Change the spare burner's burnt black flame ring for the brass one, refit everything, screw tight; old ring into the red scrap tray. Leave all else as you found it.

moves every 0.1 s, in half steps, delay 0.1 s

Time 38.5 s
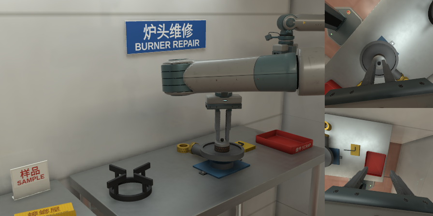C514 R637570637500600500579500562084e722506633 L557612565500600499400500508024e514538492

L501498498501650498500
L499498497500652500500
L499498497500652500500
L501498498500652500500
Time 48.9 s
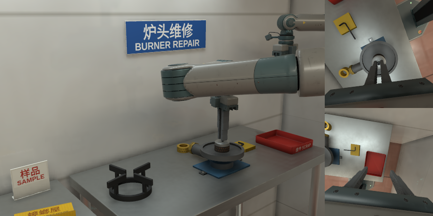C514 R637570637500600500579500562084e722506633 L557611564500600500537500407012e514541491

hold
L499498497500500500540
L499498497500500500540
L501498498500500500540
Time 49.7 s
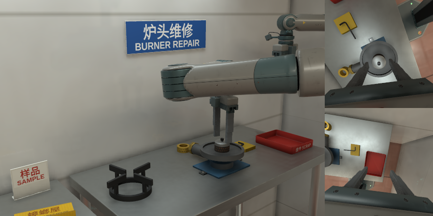C514 R637570637500600500579500562084e722506633 L557611564500600500537500407076e514541491

L499508497
L499518497
L499524497500498500500
L499526497
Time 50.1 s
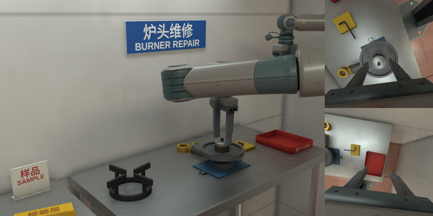C514 R637570637500600500579500562084e722506633 L557613564500600500537500407076e514542491

L501518498
L501510498500500500500
hold
hold
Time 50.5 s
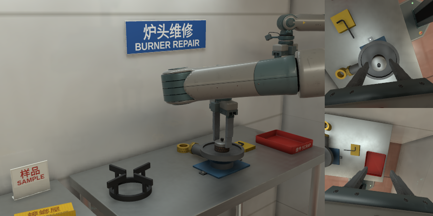C514 R637570637500600500579500562084e722506633 L557616564500600500538500407076e514544491

hold
L501498498500500500460
L501498498500500500460
L501498498500500500460
L501498498500500500490
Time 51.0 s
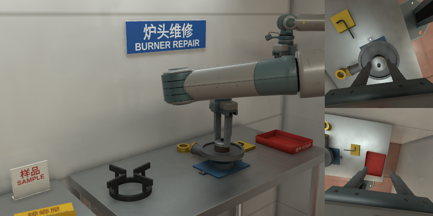C514 R637570637500600500579500562084e722506633 L557616564500600500538500407055e514544491

L501496498500500500490
L501484498500500500490
R499500494 L499470497
R486504484 L496452495
R468510468 L488442485500502500500
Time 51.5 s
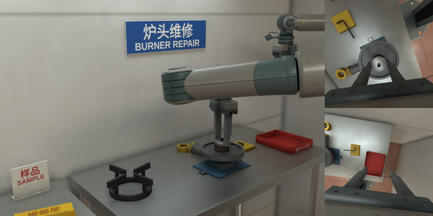C514 R637570637500600500579500561084e722506633 L557614564500600500538500407055e514543491

R443520445 L461450461500508500500e481466455
R420530425 L430464434500514500500
R400536411 L405480411500518500500
R392538401e380504499 L392492398500520500500
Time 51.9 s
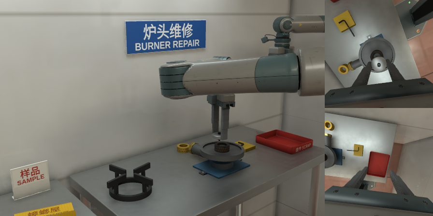C514 R630573630500600500579500562084e714506634 L552607560500600500534500406055e511538485

R391540400e371506494 L388498393500520500500
R391540400e370508488 L390502394500520500500
R392540401e367512482 L391510395500520500500
R392542401 L397526401499520502500
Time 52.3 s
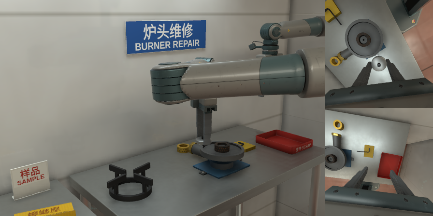C514 R610581613501600500579499561084e689507632 L532607542501600500522500403055e507537458

R392542401 L413560416499518502500
R392542401 L437592436
R392542401 L463614462500508500500e506538468
R392542401 L482620479e506544494
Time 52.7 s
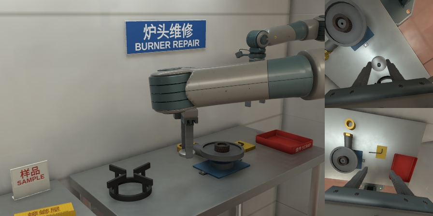C514 R594587599501600500579499561084e673509628 L520615530501600500514500401055e508539446

R394542402 L495600492e505538508
R394542402 L502576497e504534512
R394540402 L503552499e502522511
R394544402 L503538499
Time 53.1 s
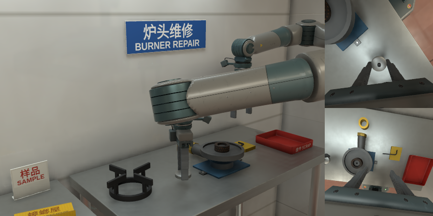C514 R577594583501600500579499561084e653514619 L517632528501600499512499401055e508545445

R403560410 L504522498
R417578421 L503510499
R444594446
R470598469
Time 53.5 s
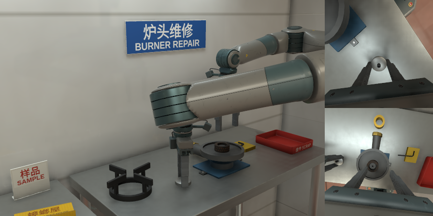C514 R559605567501600500579499561084e632523604 L517638527501600500512500401055e509547446

R489588488
R498570496
R503544499
hold
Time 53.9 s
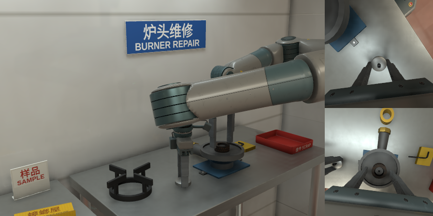C514 R556619564501600500579500561084e630531602 L517638527501600500512500401055e509547446

hold
hold
hold
hold
hold
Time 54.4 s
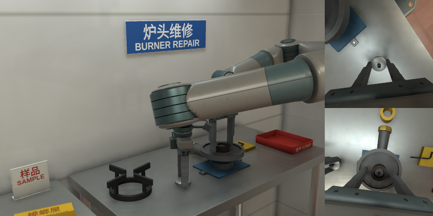C514 R557621564500600500579500562084e630532602 L517638527501600500512500401055e509547446

R504498500
R506498502
hold
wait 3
R503496499500500500460 L503498499499500502535
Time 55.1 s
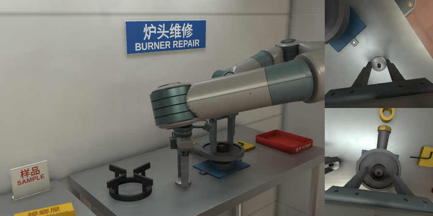C514 R557621565500600500579500562084e630532603 L517638527501600500512500401055e509547446

R503496499500500500460
R503496499500500500460
R503498499502500501490
R503490499502500501490 L503488499
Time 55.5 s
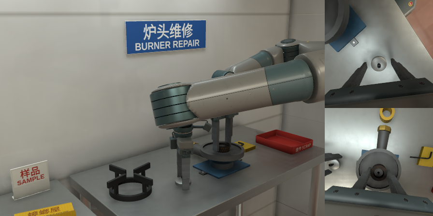C514 R557621565501600500579500562057e630532603 L517638527500600499512499401090e509547446

R503476499500500500490e497482498 L503468499
R504458500 L503438499
R510440504 L503402499
R527436517 L503386514502500501500
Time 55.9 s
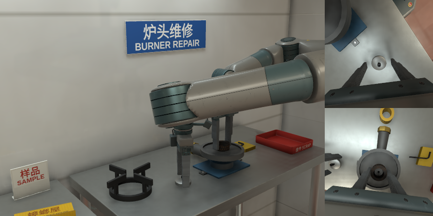C514 R557618565500600500579500562058e630530603 L517634527500600499512499401090e508546446

R560450540 L506388542501504503500
R590470564 L509412579500508507500e493470574
R612488581500502500500 L511446614500510512500e497482617
R621498589 L513472636501512513500e504490640
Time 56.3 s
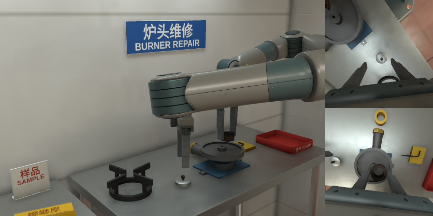C514 R566610571500600500579500561058e642523613 L517616535498600500510501401090e507539454

R625504587 L514490646500514514500
R623504586 L513494648502514515500
R624502584500502500500 L511496650502514515500
R625502587 L511496650502514515500
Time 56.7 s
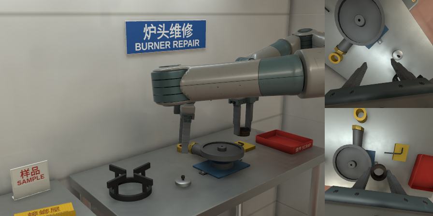C514 R585611586500600500579500561058e661522625 L519614558491600501503501400090e509539477

R625504587e631498550 L513496651502514515500
R625504587501502498500e630500542 L513496651502514515500
R625504587e634498535 L512496652502514515500
R625504587e638498529 L513500651502514515500
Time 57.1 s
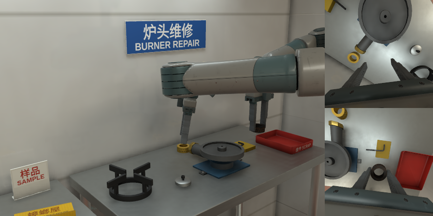C514 R604612600500600500580500560058e683522633 L520614582483599501495501400090e517539500

R625504587498502499500e636500520 L513510648502514515500
R623508586 L510532630502512515500
R620518583500502500500 L508568592
R608540573501502498500 L504590553502504508500
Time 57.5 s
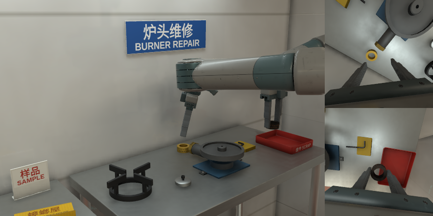C514 R624614615500600499581501559058e706522636 L522617605476597503488500401090e530541520

R582574554501502498500 L500588522
R554596534 L497566505
R527600517e507554500 L497538498502502501500
R512586508e493544500
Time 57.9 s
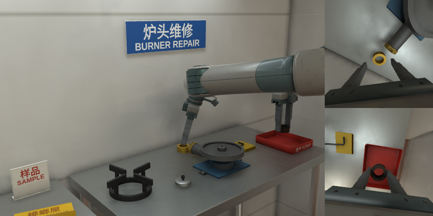C514 R636623623500600499581500559058e715528636 L522629610474596503487500401090e533547524

R504564500 L499504497
R502542497
hold
R499508497
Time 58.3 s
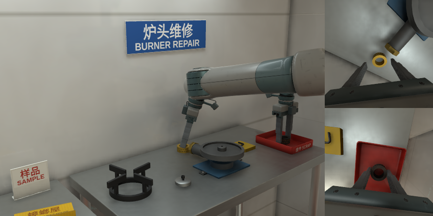C514 R638636624500600500581500558058e715534636 L522631610474596503486500401090e534548524

hold
hold
hold
hold
L500512496
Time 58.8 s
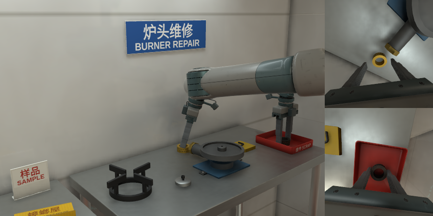C514 R638637624500600500581500559058e714535636 L522631610474596504486500401090e534548524

L502524494
L501534491501498498500
L501532491
L500522493
